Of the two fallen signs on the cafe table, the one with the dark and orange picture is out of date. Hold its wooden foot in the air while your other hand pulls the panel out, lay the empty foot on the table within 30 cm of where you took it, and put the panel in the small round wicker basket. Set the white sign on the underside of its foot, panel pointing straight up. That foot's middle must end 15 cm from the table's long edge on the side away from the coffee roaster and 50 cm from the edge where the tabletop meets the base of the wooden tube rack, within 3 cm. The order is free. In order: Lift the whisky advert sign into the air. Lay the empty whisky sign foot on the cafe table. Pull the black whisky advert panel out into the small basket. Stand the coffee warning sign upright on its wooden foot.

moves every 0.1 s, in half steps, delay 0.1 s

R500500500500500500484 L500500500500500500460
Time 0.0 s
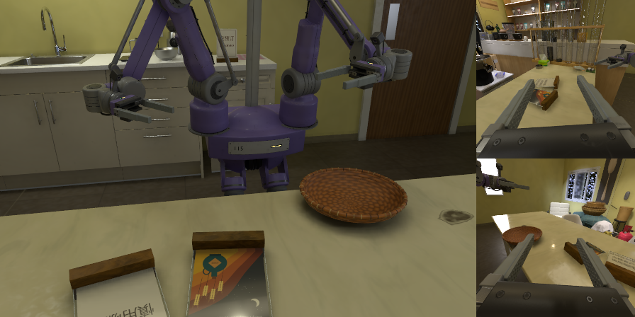C523 R448566481586507450449503414080e448493551 L554544471416507446446493584080e563486579

R505506492501498502500 L502502499499500498460
R512514482502496506500 L502506499495502496460
R526526462504490509500 L506514498490502492460
R539540442507484515500 L509522496484504486473
R546550427507480519500 L511526495480506484500
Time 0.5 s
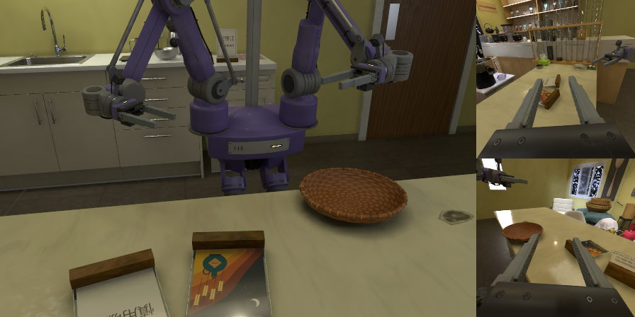C523 R452570475588512455454503411064e448494549 L555546471416508447447500585042e564486578

R548554424509480521500 L511528495480506484500
R548554424510480522500 L511528495479504482500
R548554424508480523500 L511528498479506482500
R548554424507480522500 L512528497479506482500
R548554424509482521500 L511530495479506482500
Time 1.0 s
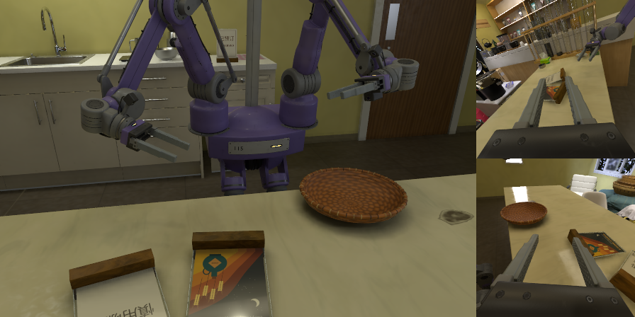C523 R465585454591533474472503404064e450501536 L558553470414511450453524585036e568488572

R547554425510482522500 L511530495479506482500
R547552425509480521500 L511528495479504482500
R546552423509480521500 L512528497478504484500
R546552423507480522500 L511528495479506482500
R545552426507480522500 L511528495480506484500
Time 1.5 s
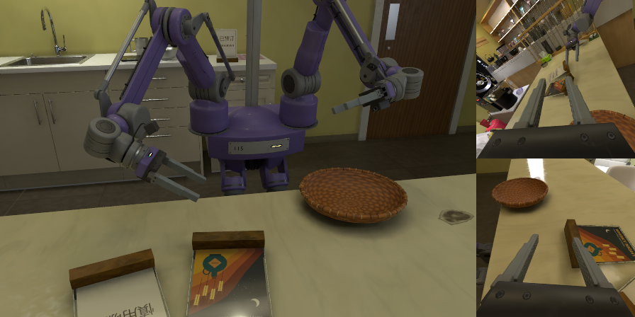C523 R478600433586552495490507401064e453514520 L561561469414515451463548579036e571491566

R543550427509482521500 L511526495480506484500
R535542440506486517500 L509522496484504486500
R523528459503490512500 L506516498489502490500
R512516478502496506500 L503508501494502494500
hold
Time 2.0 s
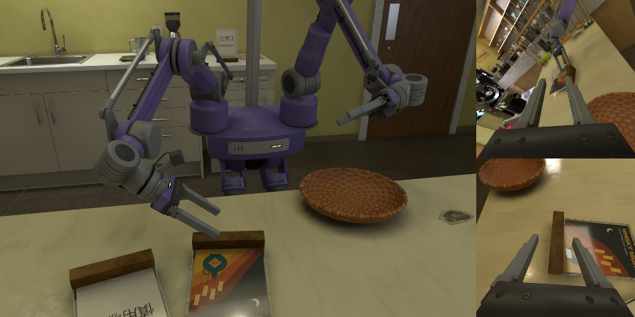C523 R487610418576564511503513401064e458533507 L563567468414518452473563573036e574493562

L500500500
hold
R500500500500500500497
R504504500
R510508501500500500492
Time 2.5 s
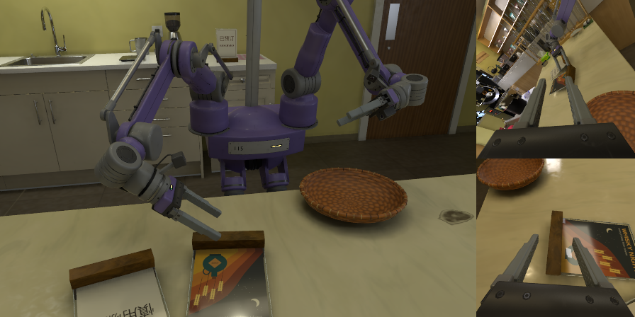C523 R487611418576564510503513401063e458534506 L563567468414518452473563573036e575493562

R521518503
R534528504500500500494
R541534505
R544534505
R535528503498500501500
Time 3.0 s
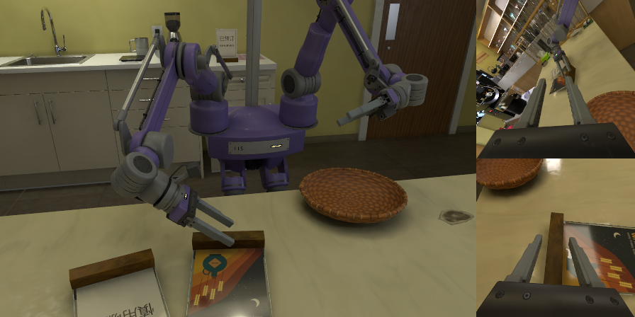C523 R495617418576564510503513401050e461536505 L563567468414518452473563573036e574493562

R524520504
R511512502
R506504501500500500497
R502500499500500500497
R500500500500500500460
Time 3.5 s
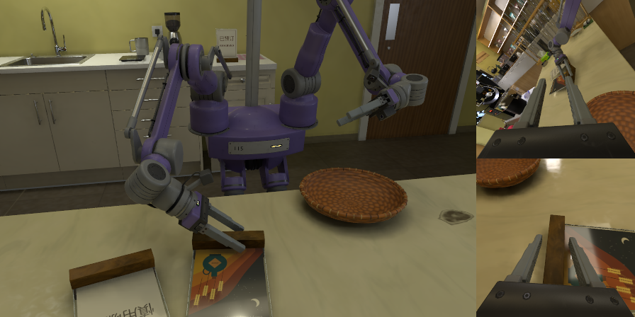C523 R500621419576564510503512401050e463536504 L563567468414518452473563573036e574493562

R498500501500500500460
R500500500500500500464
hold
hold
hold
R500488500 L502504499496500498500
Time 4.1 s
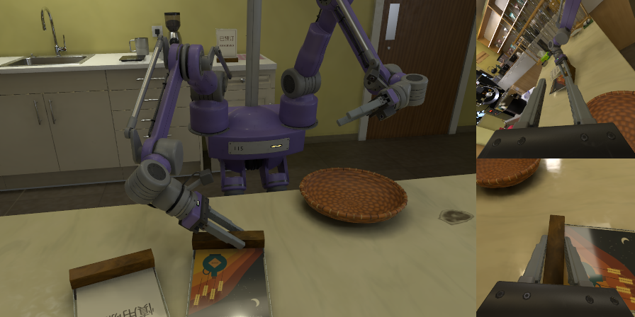C523 R500621419576564510503512401029e463536504 L563567468414518452473563573036e574493562

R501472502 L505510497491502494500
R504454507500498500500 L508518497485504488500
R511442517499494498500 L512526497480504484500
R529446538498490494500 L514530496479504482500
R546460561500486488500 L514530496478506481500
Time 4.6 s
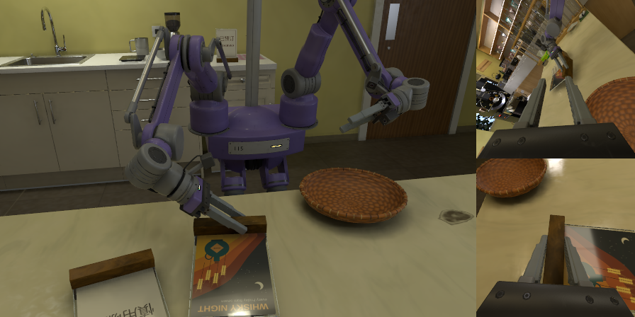C523 R502611422576564512506512401029e464531507 L565572467415520452482574565036e576495560

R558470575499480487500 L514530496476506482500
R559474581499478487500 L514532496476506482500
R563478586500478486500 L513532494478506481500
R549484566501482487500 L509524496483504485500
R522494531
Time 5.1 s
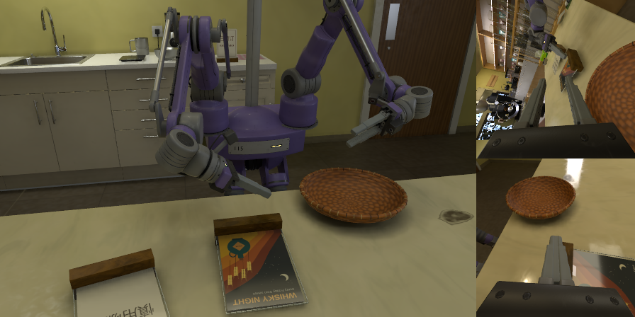C523 R518604442580554525524509403000e470519514 L569580465416525452498588548036e580498555

hold
hold
R491504494499502503540 L502502499499500498500
R480508484499504506540 L504506500495502496500
R464516471501506509540 L504512500492502495500
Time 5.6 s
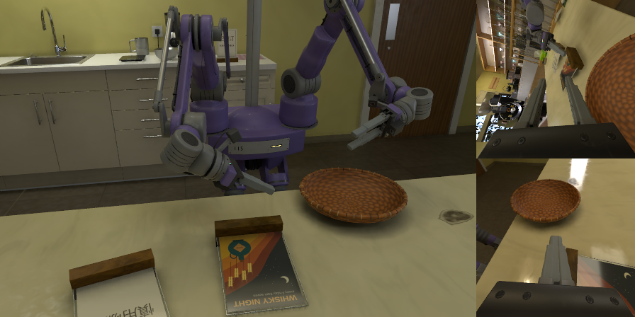C523 R518604443580554527526509404003e471518514 L569581465416525452501589546036e580499555

R450524459500508512540 L506516498490502492500
R442526454500510514539 L506514498492502491500
R443524456500510514500 L506510498493502493500
R458518468500508512500 L502506499
R474512479500506507500 L502504499
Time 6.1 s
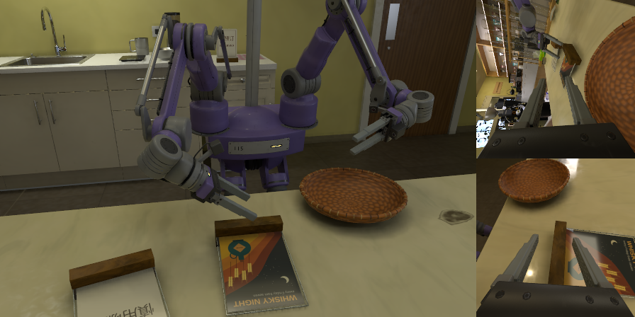C523 R504610433575563521517512402064e466524511 L571584465417527452507592539036e581500553

R486506490
hold
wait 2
R502500499
R502500499500500500497
R507506500
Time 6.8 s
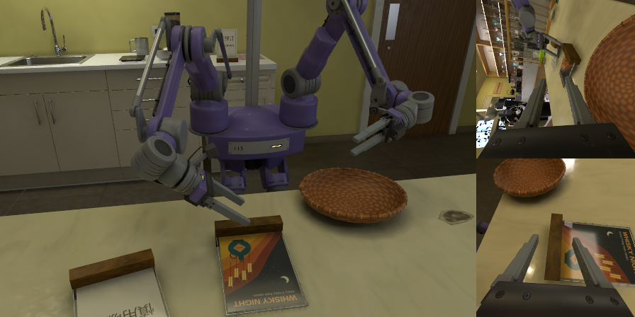C523 R502611431574564519515512402064e465525510 L571584465417527452507592539036e582500553

R515512505
R526522507
R534530509
R540534510500502500487
R540532510501502502487
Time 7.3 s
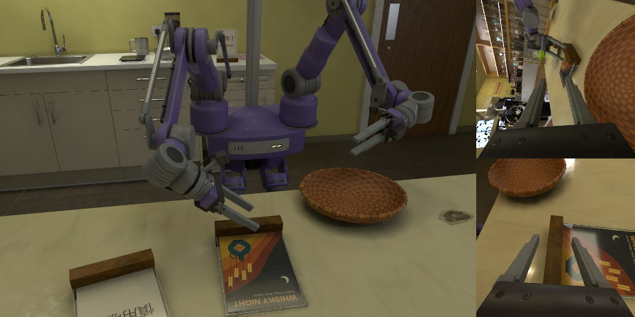C523 R508616432574564519515512402054e467526509 L571584465417527452507592539036e582500553

R530526507
R519518504
hold
hold
R500500500500500500460
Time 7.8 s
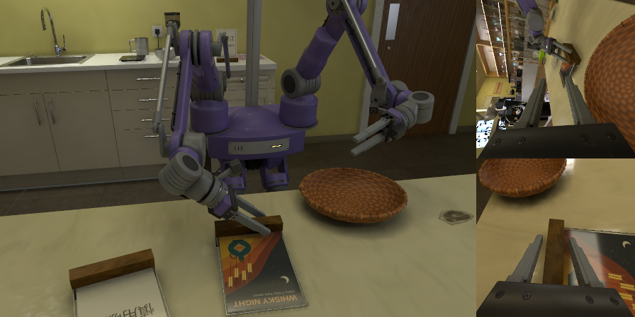C523 R514621434574565519514513402048e470528508 L571584465417527452507592539036e582500553

R500500500500500500460
R500500500500500500466
hold
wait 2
R500488500 L500502500497500499500
R500474500 L502506499495500496500
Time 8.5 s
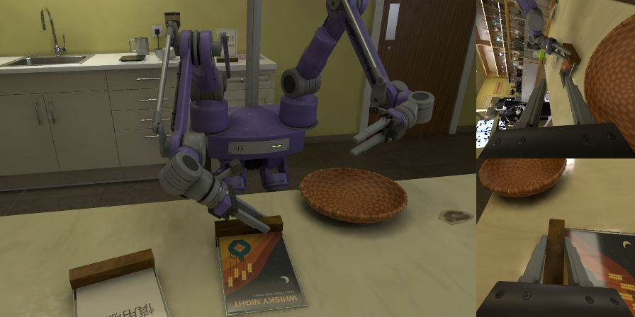C523 R514621434574565519514513402029e470528508 L571584465417527452507592539036e582500553

R503454505499498498500 L504510500493502493500
R510440515498496497500 L507514500490502492500
R526444536499490491500 L509518499489502490500
R541456557500484488500 L509518499489502490500
R550464570500482486500 L509518499489502490500
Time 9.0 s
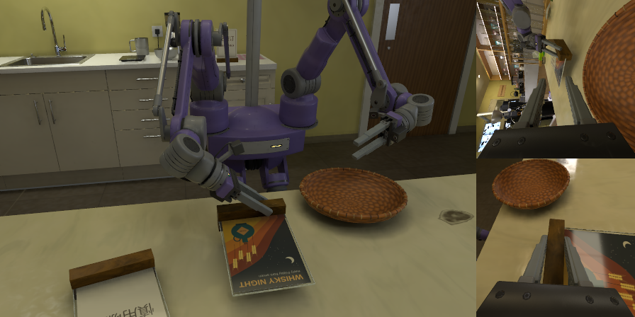C523 R517610438575562522518512402029e471521513 L572587465418528451513594532036e583501552

R554470577502480484500 L509518499489502490500
R555472579501480483500 L509518499489502490500
R555472579501478483500 L506516498489502490500
R553470578501478483500 L504510500491502494500
R553470578501480483500 L503506501
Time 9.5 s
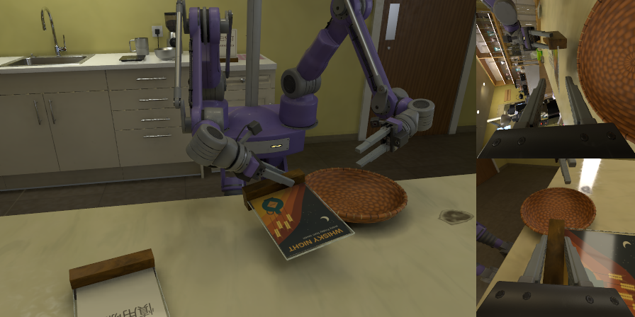C523 R531601458578551536537509408029e476513519 L575592464419530449522595521036e585503550

R552472576501480483500 L502502499499500498500
R548474571500480486500
R536480553501486490500 L500500500
R524486534500492493500
R511492517500496496500
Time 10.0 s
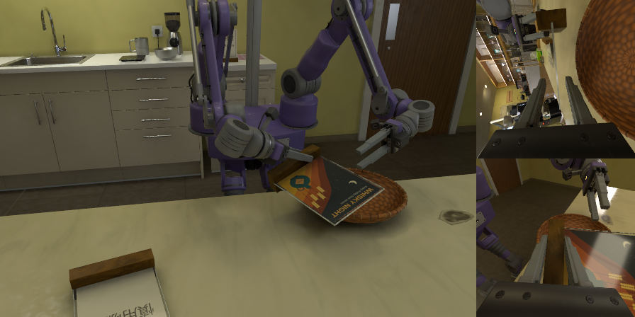C523 R544595477577540550553504416029e481509523 L575593464420530449524595519036e585504550

hold
hold
R499500498
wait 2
L492502495500500500497
L484506489
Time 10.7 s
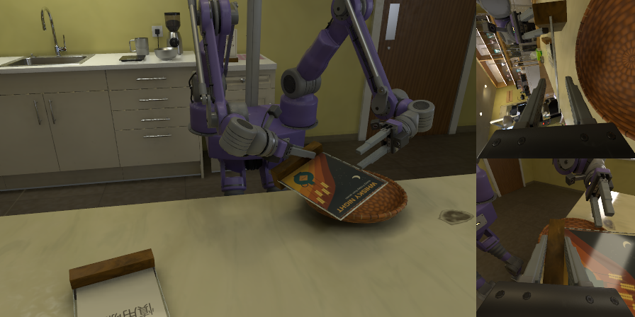C523 R546594479576539552555503416029e482509524 L575593464420531449524595519036e585504550

L469510482
L459514477500500500488
L455518472
L457516473500502500500
L465512480
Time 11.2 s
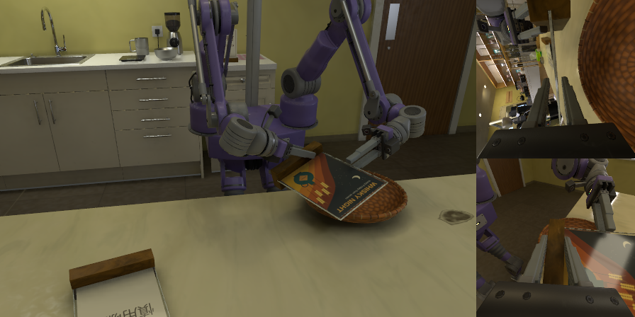C523 R546594479576539552555503416029e482509524 L566596459420530449524595519022e583506546

L479508485
L491504494
L497502499
L498500501500500500478
hold
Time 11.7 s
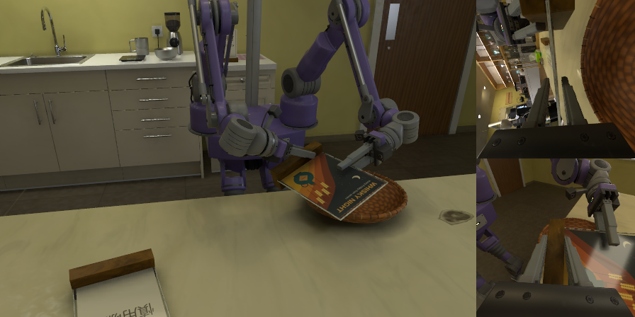C523 R546594479576539552555503416029e482509524 L561598456419530450524595519022e581507543

hold
hold
hold
hold
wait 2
L504500495
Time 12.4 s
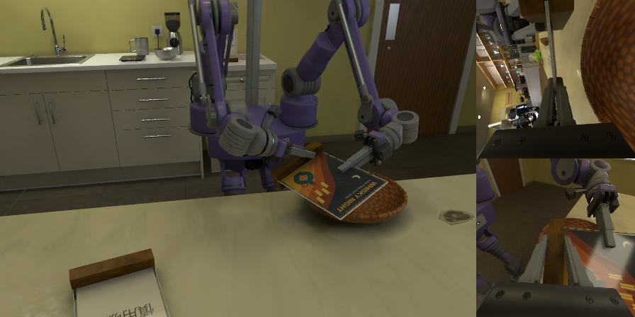C523 R546594479577539551555503416029e482509524 L561598456419531450524595519003e581507544

L508500490
R498500501500498500500 L515500479
L522500471501498502500
R497502495498500501500 L523500473
R491506489 L521500481500498500500
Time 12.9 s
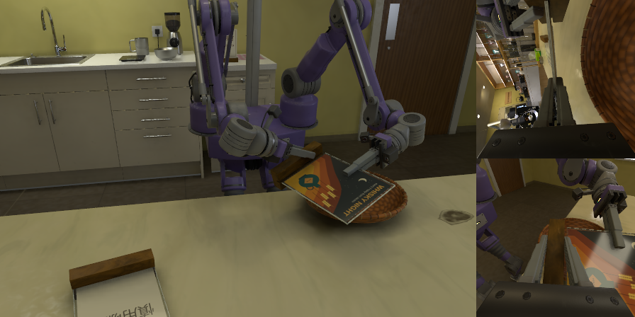C523 R545594479576539552555503417029e482509524 L564598451419531450524595520003e582509542

R478518474494502506500 L523500502501496497500
R465530456491502513500 L523500525501492497500
R453538442490502514500 L524500541502492496500
R449544435488502515500 L525500550502492496500
R448544434488504518500 L525500553502490496500
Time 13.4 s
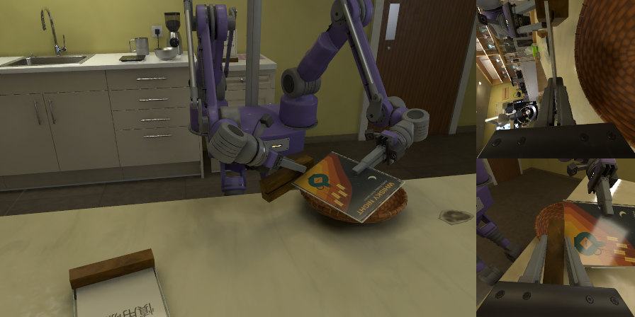C523 R537601468573548549555502416029e480512520 L571599455424534445525594522003e584507544

R449544428485508517500 L519498559503496498500
R453544430485510514500 L515498560503500498500
R456544436487508513500 L516500558505500497500
R468542454490504511500 L525500553505496497500
R481538474495502508500 L526500552502492496500
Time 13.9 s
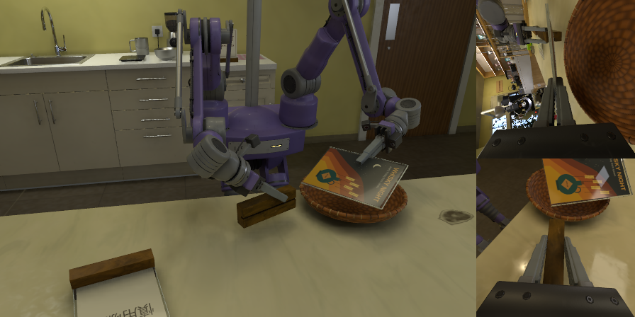C523 R523613451567563540551500414029e476520513 L578599470430538440527592527003e583501553

R492534491498500504500 L524500551502492496500
R496532498 L521500548502492496500
R500524500 L517500537502494496500
R500514500 L512500523501496497500
R500506500
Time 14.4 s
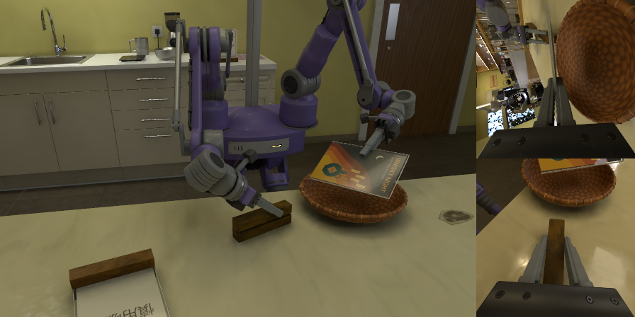C523 R522621449566565539551500414029e476526510 L583599482436542436529591531003e583497560

hold
hold
L500506500
L498514501500502500500
L498524501499506503500
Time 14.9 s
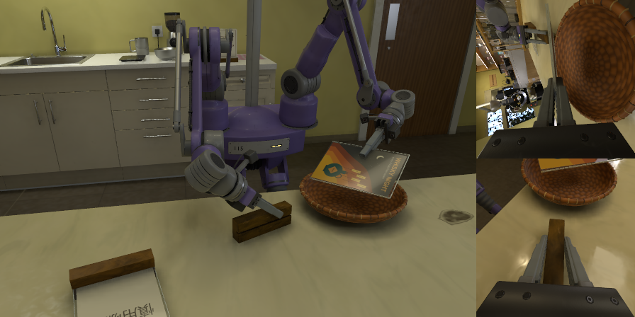C523 R522622449565565539551500414029e476526509 L584600483436542436529591531003e584497560

L498534501499510503500
L500540500499510503500
L500538500501510502500
L500530500500508500500
R500502500500500500523 L498518501500504500540
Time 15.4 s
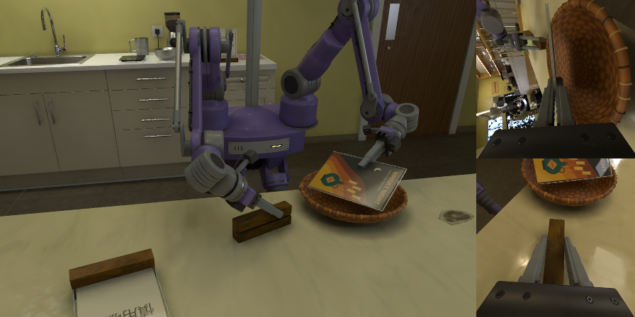C523 R522622449565565539551500414029e476526509 L584609483430541441530591528003e591504553

L498508501500502500540
L500502500500502500540
L502500499500500500539
hold
hold
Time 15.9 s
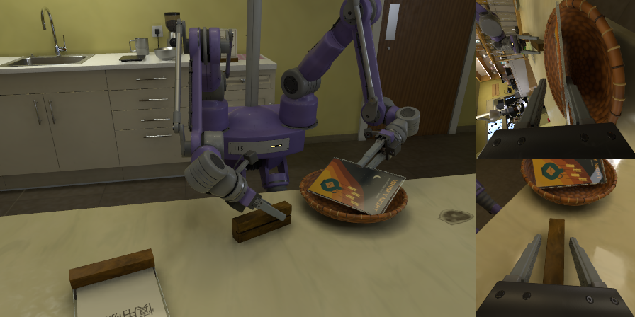C523 R522622449565565539551500414052e476526509 L583611483429541442530591528042e592507551

hold
hold
R497488499 L502508503503500498500
R492474495500502500500 L504516507509500492500
R485454491 L509528511516500485500
R478440488500500500512 L511536514520502480500
